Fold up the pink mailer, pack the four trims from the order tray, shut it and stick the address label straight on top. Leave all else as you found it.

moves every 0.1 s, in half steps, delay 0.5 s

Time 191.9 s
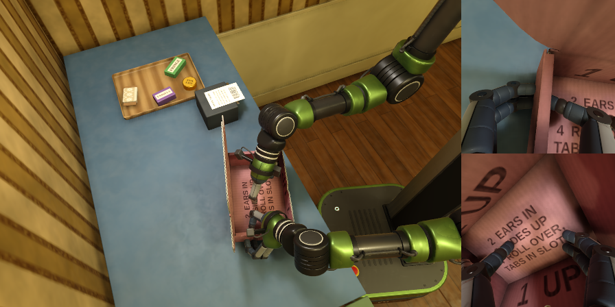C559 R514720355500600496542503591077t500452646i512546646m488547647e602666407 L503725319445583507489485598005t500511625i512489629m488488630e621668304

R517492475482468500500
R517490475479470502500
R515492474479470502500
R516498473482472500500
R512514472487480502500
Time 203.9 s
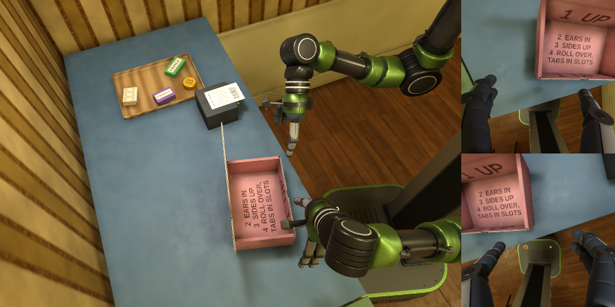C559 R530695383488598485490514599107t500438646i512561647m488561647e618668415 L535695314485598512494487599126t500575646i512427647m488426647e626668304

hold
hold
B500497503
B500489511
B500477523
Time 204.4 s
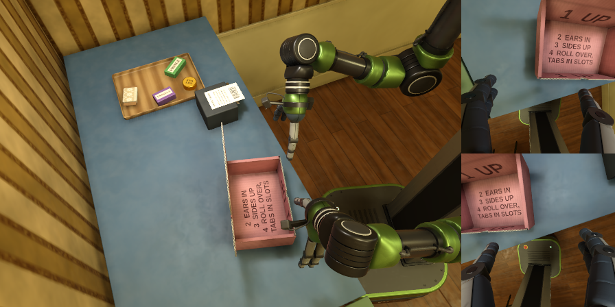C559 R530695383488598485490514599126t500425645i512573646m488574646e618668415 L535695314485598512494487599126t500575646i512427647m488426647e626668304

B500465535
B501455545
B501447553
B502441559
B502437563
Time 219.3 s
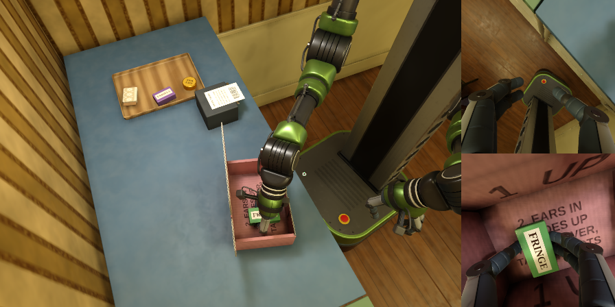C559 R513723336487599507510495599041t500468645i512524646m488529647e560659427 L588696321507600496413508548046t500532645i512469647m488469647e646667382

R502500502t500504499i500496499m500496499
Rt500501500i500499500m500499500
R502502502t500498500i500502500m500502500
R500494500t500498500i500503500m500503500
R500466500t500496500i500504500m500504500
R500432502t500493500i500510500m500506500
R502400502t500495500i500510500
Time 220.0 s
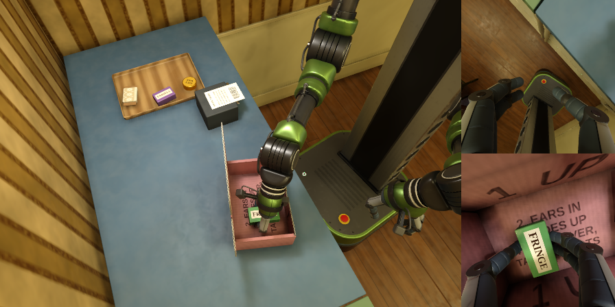C559 R513723336487599507510495599042t500468645i512524646m488529647e560659428 L588696321507600496413508548046t500532645i512469647m488469647e646667382

R502384511500502500500t500498501m500504500
R498398542
R494426580
R492462615
R490482631
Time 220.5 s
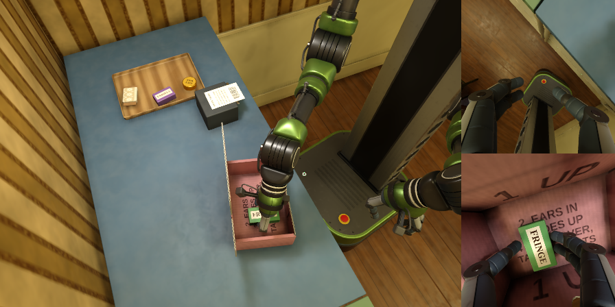C559 R513714336487599506510495599056t500461645i512533647m488535647e560660428 L588696321507600496413508548046t500532646i512469647m488469647e646667382

R489494638
R489498638
R489498638
R489498637
R483498635502502500500
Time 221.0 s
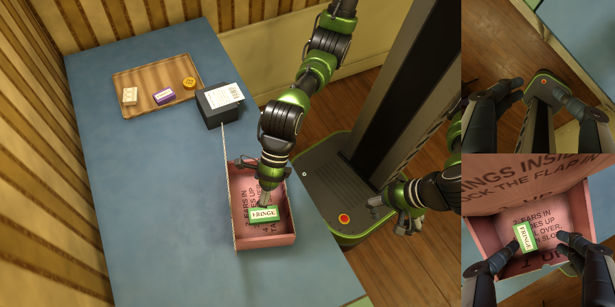C559 R512699350487599506511495599059t500461646i512537647m488537647e563664440 L588696321507600496413508548046t500532646i512469647m488469647e646667382

R472498631500506502500
R451498623500512502500
R430498608499520504500
R407496590501528504500
R391496574501534506500
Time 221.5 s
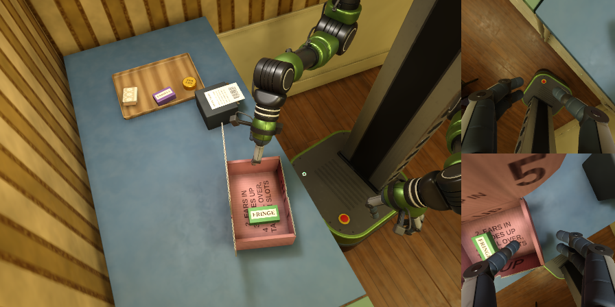C559 R509699381487599506511496599059t500461646i512537647m488537647e573668459 L588696321507600496413508548046t500532645i512469647m488469647e646667382

R381496566501536506500
R378496561498536508500
R378494561498538508500
R380494560498538508500
R380494560500538508500
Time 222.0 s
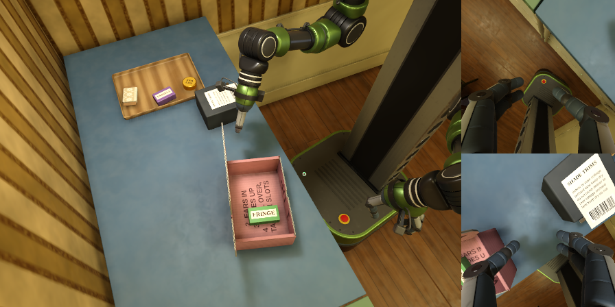C559 R495698405486599507524497597059t500461646i512537647m488537647e575668463 L588696321507600496413508548046t500532646i512469647m488469647e646667382

R378496559498538508500
R378496559498536508500
R378494559498536508500
R378494559498536508500
R378494557498538508500
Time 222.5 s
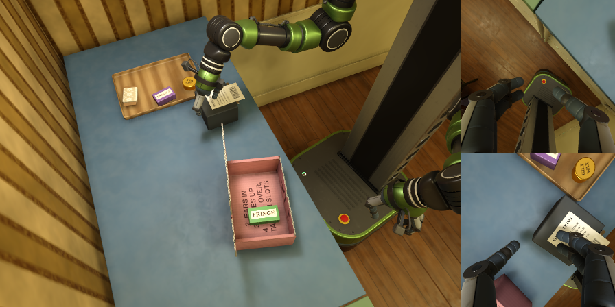C559 R468698419484598510550499586059t500461646i512537647m488537647e562667458 L588696321507600496413508548046t500532645i512469647m488469647e646667382

R380494558498538508500 L502498500
R380494558498538508500
R380494558498538508500
R380498558498536508500
R387518553500534508500
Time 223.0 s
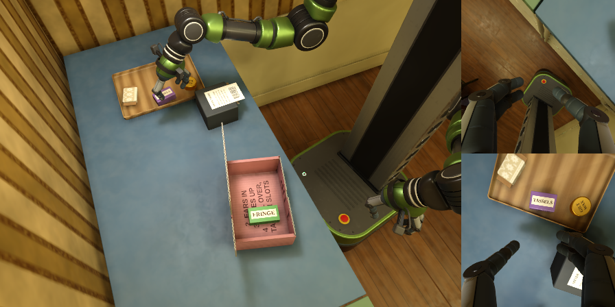C559 R441697432483598513572503569059t500461646i512537647m488537647e543662456 L588696321507600496413508548046t500532645i512469647m488469647e646667382

R403540546500530508500
R437558528499520506500
R469562514
R491546502
hold
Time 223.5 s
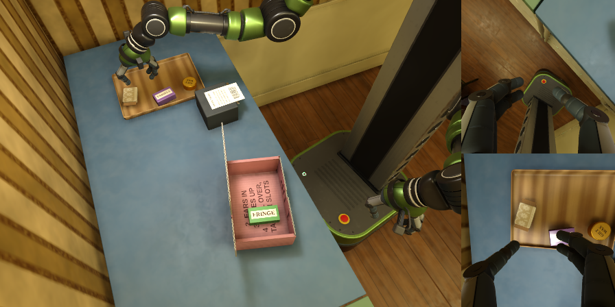C559 R414697445483597517589508545059t500461646i512537647m488537647e522650456 L588696321507600496413508548046t500532646i512469647m488469647e646667382

hold
hold
hold
hold
hold
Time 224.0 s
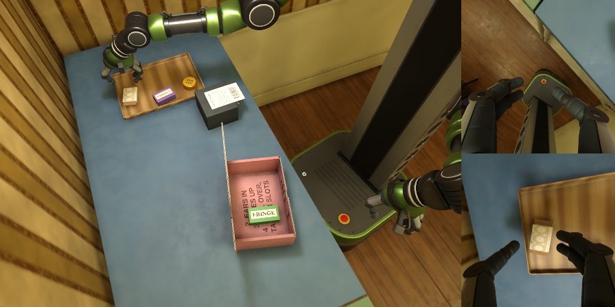C559 R402708451483597519593510535059t500461646i512537647m488537647e514643456 L588696321507600496413509548046t500532646i512469647m488469647e646667382

R504496499
R505496497
hold
R502498498
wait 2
R502498500 L502500500
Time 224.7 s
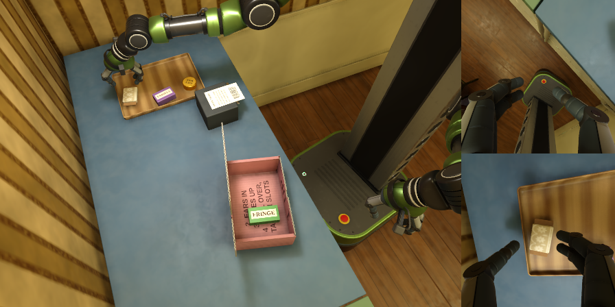C559 R403709450482597519593510535059t500461646i512537647m488537647e514644456 L588696321507600496413509548046t500532646i512469647m488469647e646667382

R502508500e496508499 L502510500e498510498
R502522500e496524499 L502526500e498526498
R502538500e498538500 L502540500e498542498
R502540500e498544500 L502542500e498546498
R502532500e498534500 L502534500e498538498
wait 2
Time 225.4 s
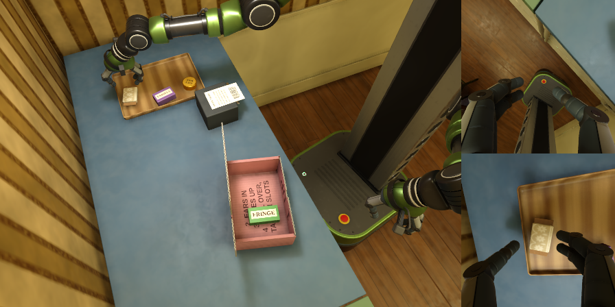C559 R403710450482597519593510535059t500461646i512537647m488537647e514645456 L588697321507600496413508548046t500532646i512469647m488469647e646669382

hold
hold
hold
hold
R501500504497504495500
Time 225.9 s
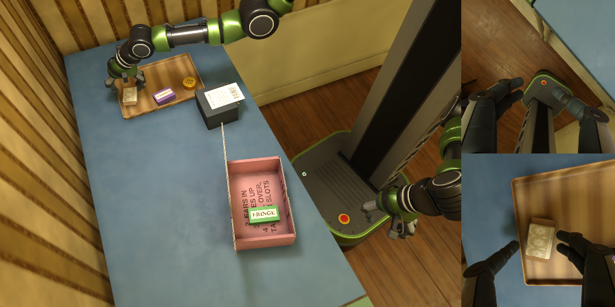C559 R402717450482597519593510535059t500461646i512537647m488537647e514652456 L588704321507600496413509548046t500532645i512469647m488469647e646676382

R502502509493506493500
R500502512492510490500
R501504515490510490500
R499502514490510488500
R501504515490510488500
R500510512492508490500
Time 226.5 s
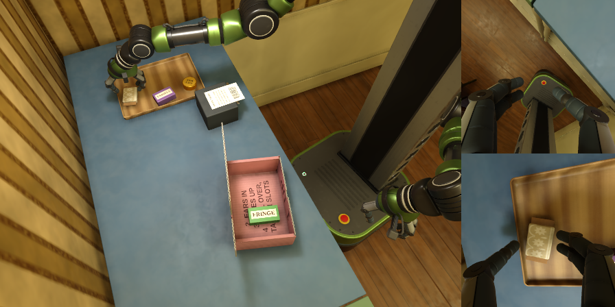C559 R403717451484597518594509534059t500461646i512537647m488537647e513651456 L588704321507600496413508548046t500532645i512469647m488469647e646676382

R502516509493506493500
R501522504
R504524503
R502516500
R504508501
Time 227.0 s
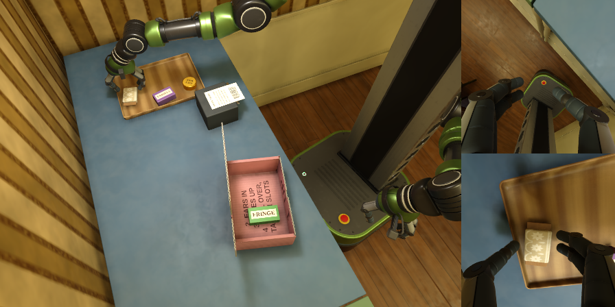C559 R402718453494599512596503526059t500461646i512537647m488537647e507645458 L588704321507600496413508548046t500532645i512469647m488469647e646676382

hold
hold
Rt500504500i500496500m500496500
Rt500505500i500495500m500495500
Rt500505500i500495500m500495500
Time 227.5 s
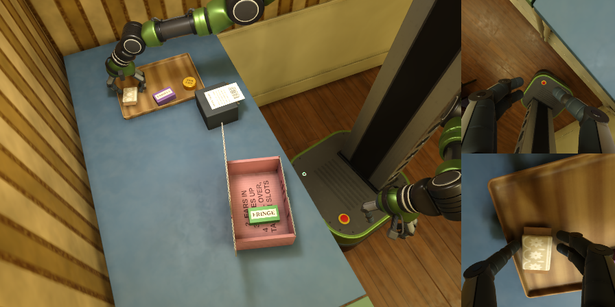C559 R402723454496599510597501524058t500462646i512537647m488537647e504641459 L588704321507600496413509548046t500532645i512469647m488469647e646676382

Rt500506500i500495500m500495500
Rt500501500i500499500m500495500
Rm500495500
Rt500502500m500499500
Rt500507498i500496499m500498499
Rt500511498i500493499m500495499
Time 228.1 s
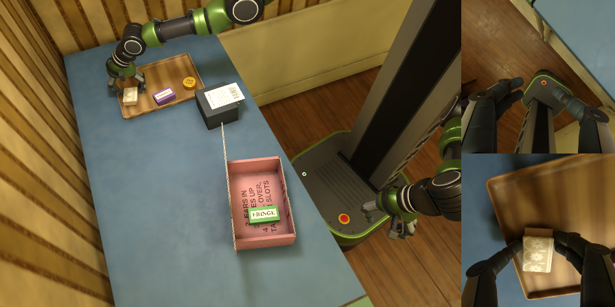C559 R402724454496599510597501524050t500466646i512533647m488533647e504641459 L588704321507600496413509548046t500532646i512469647m488469647e646676382

Rt500512497i500491498m500493498
R502492498m500492498
R502468498
R504440499
R504412501
R504400501
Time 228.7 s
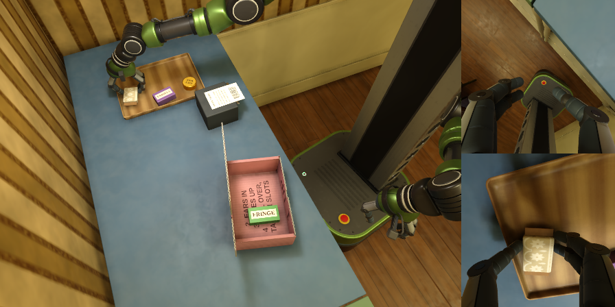C559 R402724454496599510597501524046t500469645i512533647m488531647e504641459 L588704321507600496413509548046t500532646i512469647m488469647e646676382

R504424501
hold
hold
R502496500
hold
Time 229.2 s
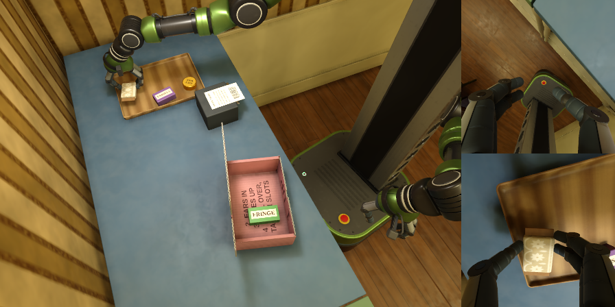C559 R402713454496599510597502524046t500469645i512533646m488531646e508646459 L588704321507600496413509548046t500532645i512469647m488469647e646676382

R507494497
R532484484500488502500
R562472467500476502500
R589464454500464502500
R600464447500458500500
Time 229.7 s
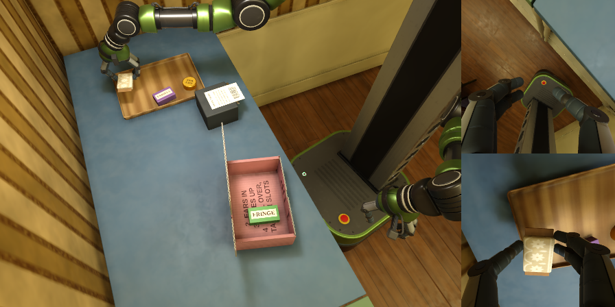C559 R402706454496599510597501524046t500469645i512533646m488531646e508646459 L588704321507600496413509548046t500532646i512469647m488469647e646676382

R607472442502454500500
R607484442502454500500
R607492442502454500500
R607496442500454500500
R607498442500454500500
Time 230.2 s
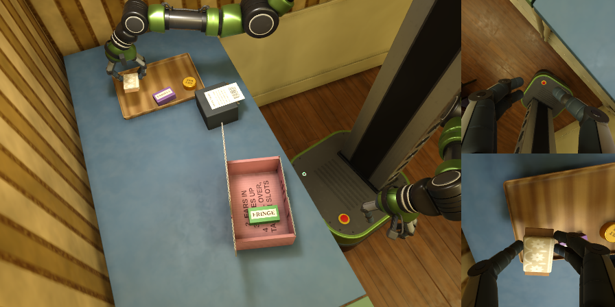C559 R413701449493599509592503538046t500469645i512533646m488531646e520657458 L588704321507600496413509548046t500532645i512469647m488469647e646676382

R607500442500454500500
R607500444500454500500
R607500444500454500500
R607498444500454500500
R607500444500454500500
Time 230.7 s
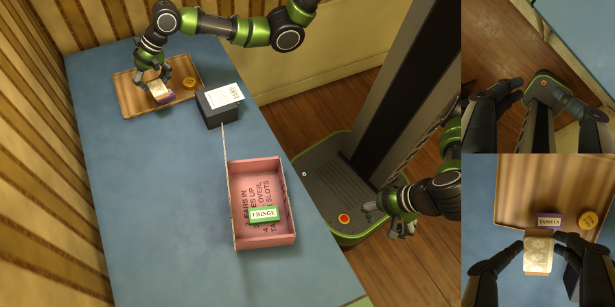C559 R436699436489599507573503568045t500469645i512533646m488531646e539668457 L588704321507600496413509548046t500532646i512469647m488469647e646676382

R607500444500454500500
R607500444502454500500
R607498444502454500500
R605498443500454500500
R605500443500454500500
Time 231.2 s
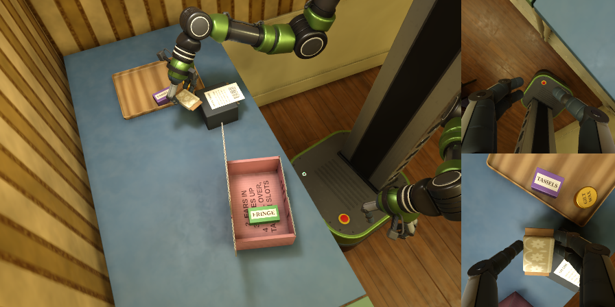C559 R459699423486599504546503589045t500469645i512533646m488531646e555674458 L588704321507600496413509548046t500532645i512469647m488469647e646676382

R605500443500454500500
R604500437500456500500
R598500426500460500500
R585500409500466500500
R566502393500476498500
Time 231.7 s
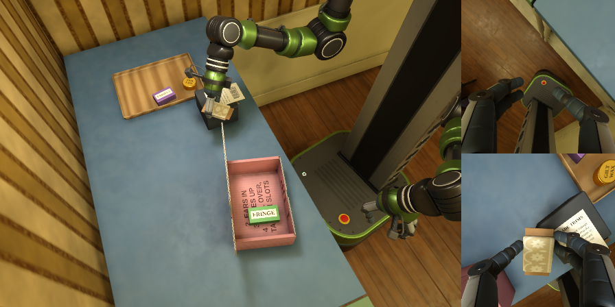C559 R482698410485599500512502599045t500469645i512533646m488531646e568676460 L588704321507600496413508548046t500532645i512469647m488469647e646676382

R546502381500486498500
R531504374
R522502370498498500500
R517504371
R516516379
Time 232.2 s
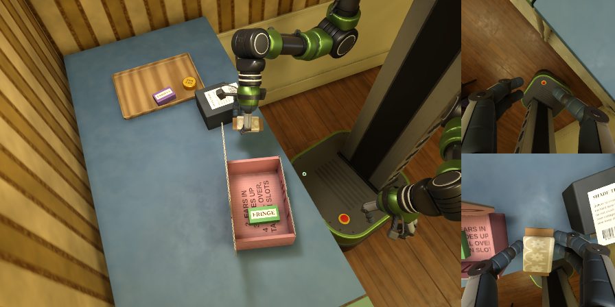C559 R504699393484599496481501598045t500469645i512533646m488531646e573676460 L588704321507600496413508548046t500532645i512469647m488469647e646676382

R515532395
R510560431
R505582466
R501590494
R501584504
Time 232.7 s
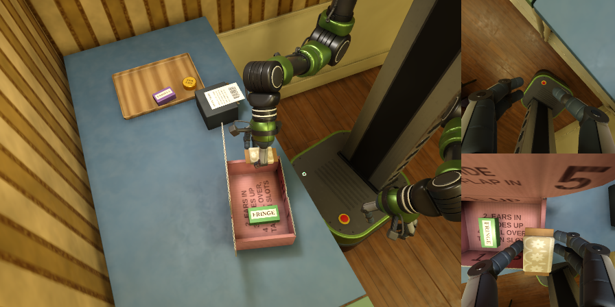C559 R510700365485599496477501597045t500469645i512533646m488531646e564674446 L588704321507600496413508548046t500532645i512469647m488469647e646676382

R499566504
R499548504
R502526502
R502510502
hold
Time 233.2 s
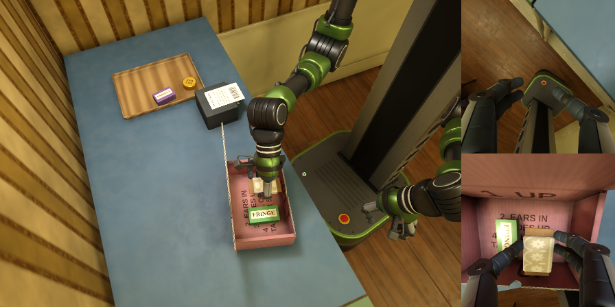C559 R511715353485599496477501597045t500469645i512533646m488531646e564673444 L588704321507600496413508548046t500532645i512469647m488469647e646676382

hold
hold
hold
R500500502
R499500504
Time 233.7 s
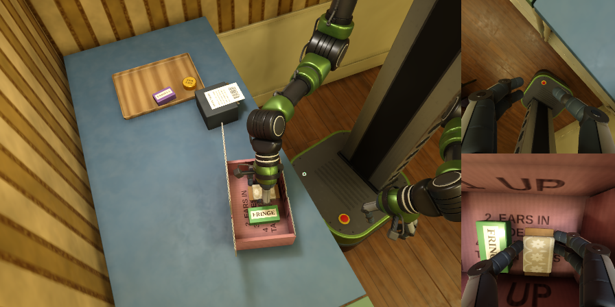C559 R511723353485599495477501597045t500469645i512533646m488530646e564674444 L588704321507600496413508548046t500532645i512469647m488469647e646676382

hold
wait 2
R502500502t500507499i500493499m500494499
R502502502t500502500i500498500m500498500
Rt500499500i500501500m500501500
R500496500t500498500i500502500m500502500
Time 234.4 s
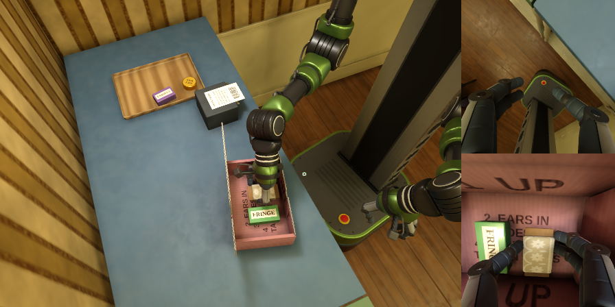C559 R511724354485599495477501597045t500469645i512533646m488530646e564674445 L588704321507600496413508548046t500532646i512469647m488469647e646676382

R500470500t500497500i500504500m500504500
R500438500t500496500i500504500m500505500
R502404500t500493500i500506500m500506500
R501388506i500503500m500505500
R497396534
R493420568
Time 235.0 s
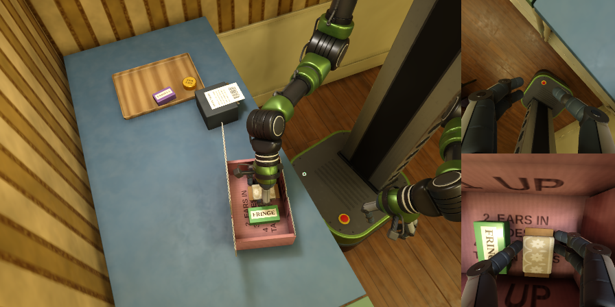C559 R511723354485599495477501597050t500466646i512535647m488533646e564674444 L588704321507600496413508548046t500532645i512469647m488469647e646676382

R488454600
R486478620
R485492627
R484496629
R477498628502504500500
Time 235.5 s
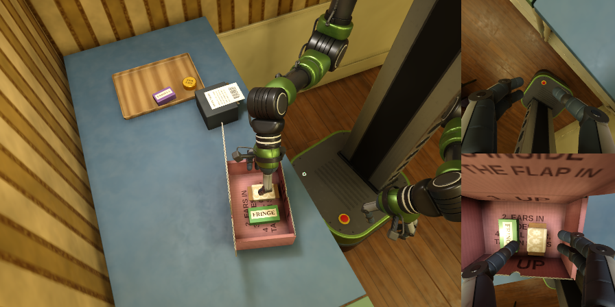C559 R510702358485599495477502597062t500460646i512539647m488538646e563674445 L588704321507600496413508548046t500532645i512469647m488469647e646676382

R465498624502510500500
R449496614502522500500
R433496603502532498500
R420496586502538498500
R412498572502542500500
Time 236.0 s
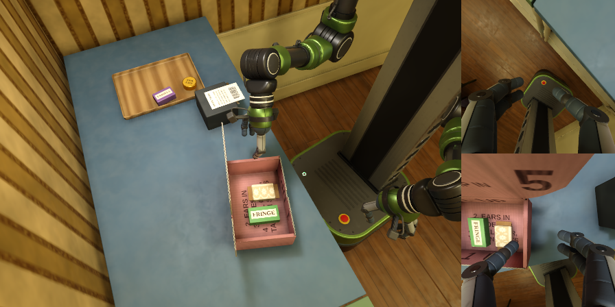C559 R507699385485599495477502597062t500460646i512539647m488539646e571676458 L588704321507600496413508548046t500532646i512469647m488469647e646676382

R409498566502544500500
R410496564502546500500
R410496562502546500500
R410496562500544500500
R410496562500544502500
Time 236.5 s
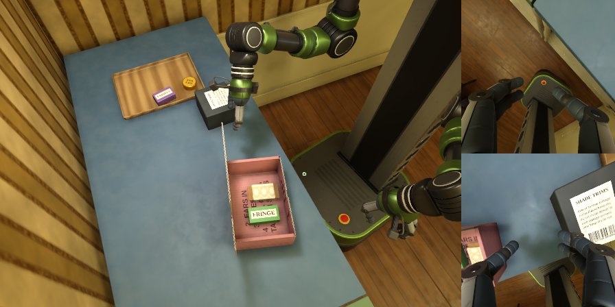C559 R492698407485599499500502600062t500460646i512539647m488539646e571676461 L588704321507600496413508548046t500532646i512469647m488469647e646676382

R410496562502544502500
R410496562502544500500
R410496562502544500500
R410496562502544500500
R412496562502544500500
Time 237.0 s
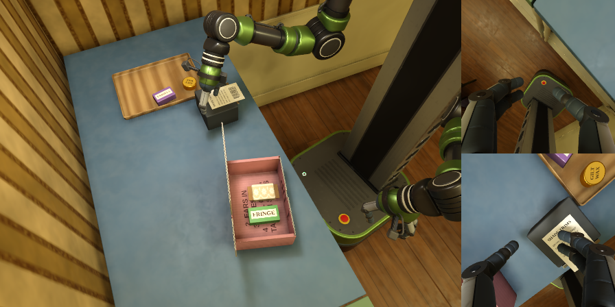C559 R471698421487599504534501594062t500460646i512539647m488539646e561675459 L588704321507600496413508548046t500532645i512469647m488469647e646676382

R412496562500544500500
R412500562500544502500
R417522557502542502500
R429546549502536502500
R455562534502524500500
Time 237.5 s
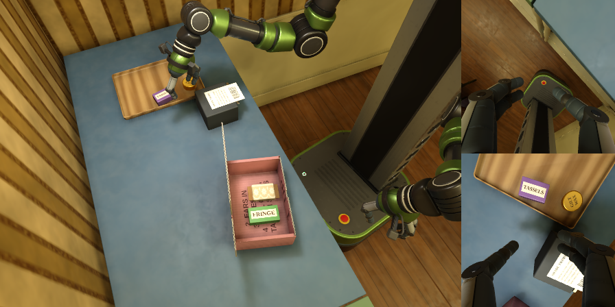C559 R451698435490599509564500577062t500460646i512539647m488539646e548672458 L588704321507600496413508548046t500532645i512469647m488469647e646676382

R478562518
R497542505
R502520500
hold
R502500498500500502500
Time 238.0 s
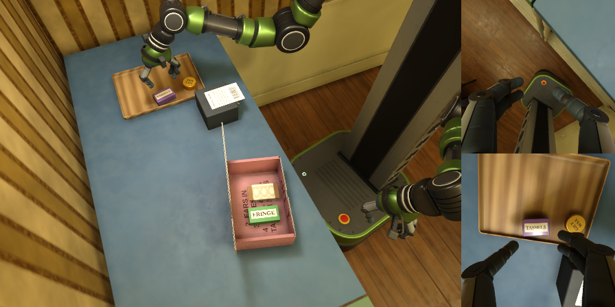C559 R434704447493599512583499555062t500460646i512539647m488539646e537667459 L588704321507600496413508548046t500532645i512469647m488469647e646676382

hold
hold
hold
hold
hold
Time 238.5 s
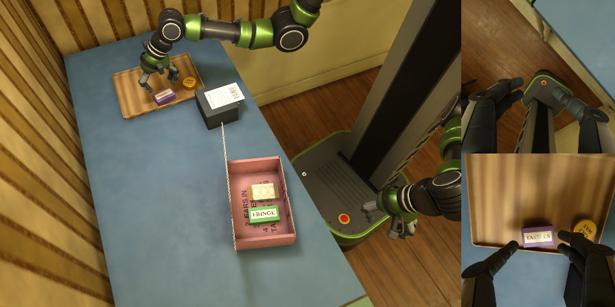C559 R433710447493599512584499554062t500460646i512539647m488539646e537667459 L588704321507600496413508548046t500532646i512469647m488469647e646676382

R504498499
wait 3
R502504500t500496500i500504500m500505500
R500512500t500488500i500512500m500513500
R500522500t500486500i500514500m500514500
R500526500m500511500
R500528500
R502530500
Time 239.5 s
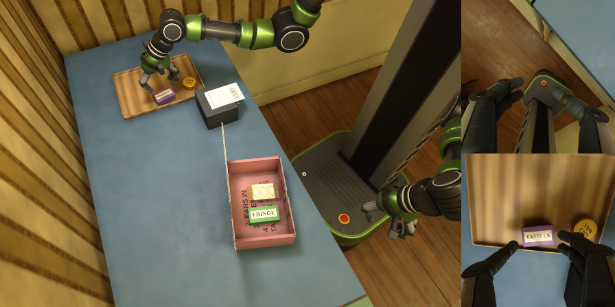C559 R433710447492599512584500554062t500460646i512539647m488539646e537668459 L588704321507600496413508548046t500532645i512469647m488469647e646676382

R500528500
R502526500
R502524500
R502524500
R502522500
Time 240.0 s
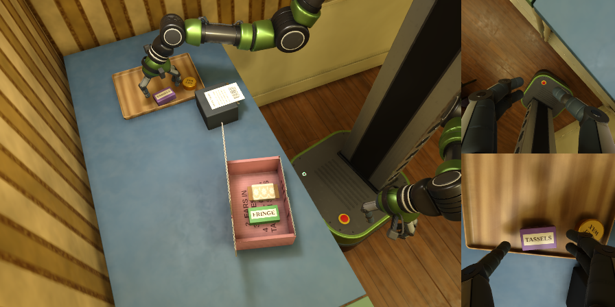C559 R433715447493599512584500554090t500446646i512553647m488553647e538668459 L588704321507600496413508548046t500532645i512469647m488469647e646676382

R500516500
R502510500
hold
hold
hold
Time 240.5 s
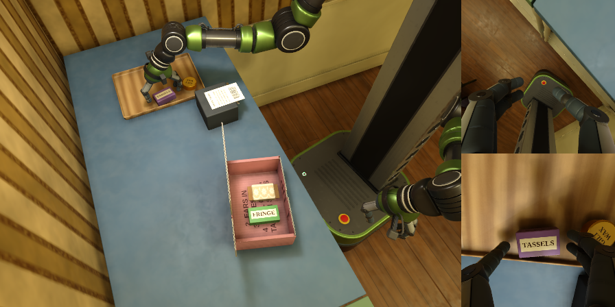C559 R433721447493599512584500554091t500445646i512553647m488553647e538668459 L588704321507600496413508548046t500532645i512469647m488469647e646676382

Rt500504500i500496500m500496500
Rt500505500i500495500m500495500
Rm500495500
Rt500505500i500495500m500495500
Rt500505500i500495500m500495500
Rt500505500i500495500m500495500
